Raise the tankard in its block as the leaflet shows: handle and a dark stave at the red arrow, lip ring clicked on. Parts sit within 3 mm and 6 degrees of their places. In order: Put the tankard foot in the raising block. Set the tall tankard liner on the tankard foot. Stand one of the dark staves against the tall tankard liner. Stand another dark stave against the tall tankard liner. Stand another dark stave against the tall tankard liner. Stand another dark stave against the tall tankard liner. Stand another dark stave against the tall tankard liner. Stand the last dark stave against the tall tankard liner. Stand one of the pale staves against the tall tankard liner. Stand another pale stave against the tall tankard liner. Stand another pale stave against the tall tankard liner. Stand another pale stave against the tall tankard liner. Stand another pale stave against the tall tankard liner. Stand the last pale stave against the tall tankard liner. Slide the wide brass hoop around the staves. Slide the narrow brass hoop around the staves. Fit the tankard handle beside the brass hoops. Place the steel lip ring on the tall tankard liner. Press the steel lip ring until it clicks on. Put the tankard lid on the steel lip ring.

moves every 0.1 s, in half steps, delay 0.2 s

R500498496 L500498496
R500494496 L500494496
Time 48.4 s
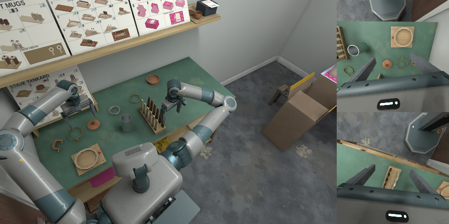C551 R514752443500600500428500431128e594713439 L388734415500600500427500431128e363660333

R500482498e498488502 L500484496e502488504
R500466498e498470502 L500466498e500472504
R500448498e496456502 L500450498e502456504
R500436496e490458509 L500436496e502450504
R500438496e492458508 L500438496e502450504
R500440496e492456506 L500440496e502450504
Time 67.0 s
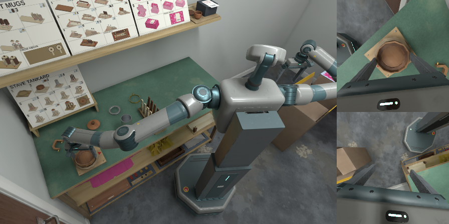C551 R714722510500600500400500490128e774684458 L380796389501600500400501492118e459703372

L502520500
L502512498
L502506500
hold
hold
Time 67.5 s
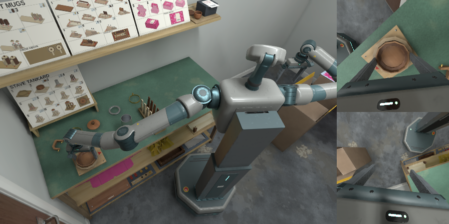C551 R714722510500600500400500490128e774684458 L380801390500600500400500492118e458705374

L502500500500500500510
hold
hold
L500498498
hold
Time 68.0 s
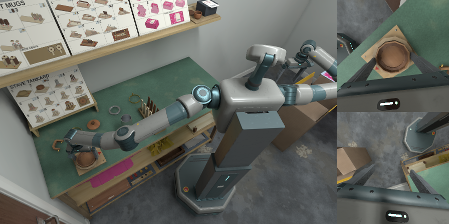C551 R714722510500600500400500491128e774684458 L380801390500600500400500492128e458705374

L502490498
L502480500
L502462500
L506446504
L528432527
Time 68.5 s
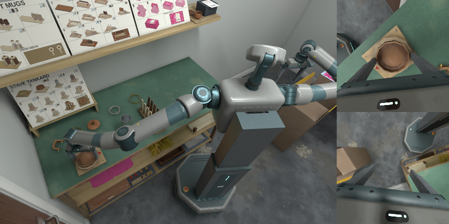C551 R714722510500600500400500491128e774684458 L380798390500600500400500492128e459704373

L553426557502500500472
L581426588
L600430609
L611434618500500498500
L613438624e515464479
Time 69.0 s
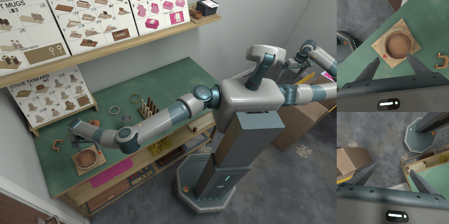C551 R714722509500600500400500491128e774684458 L391784402499600500400499492100e463693363

L615442626e504474494
L615448626e496480502
L617456626e487484517
L617462626e477490527
L613470626e468496542
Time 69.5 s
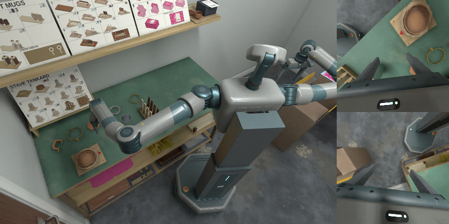C551 R714722510500600500400500490128e774684458 L416772429499600500400499492100e464686362

L607480618e463500552
L585488595e467502550
L564494567e474504539
L534498536
hold
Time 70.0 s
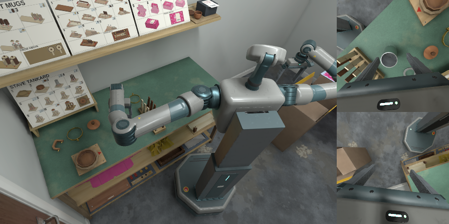C551 R714722510500600500400500490128e774684458 L436767452500600500400500492100e458686371

L504498502
hold
hold
hold
hold
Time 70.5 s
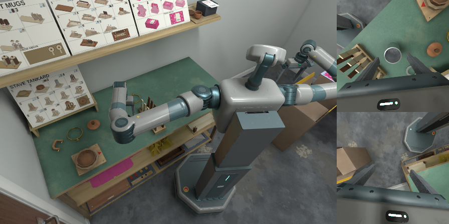C551 R714722510500600500400500491128e774684458 L438767454500600500400500492100e457686372

L500512500
L500526500
L500540500500502500500
L500546498
L500548498
L502546498e496510508
L502542498
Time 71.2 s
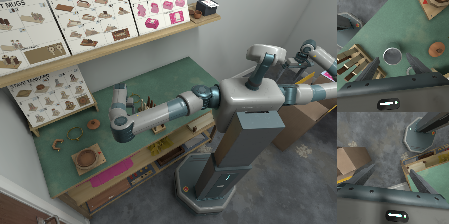C551 R714722510500600500400500491128e774684458 L438774454501600500400501493100e456686374

L502536498
L502524498
hold
hold
L500498498
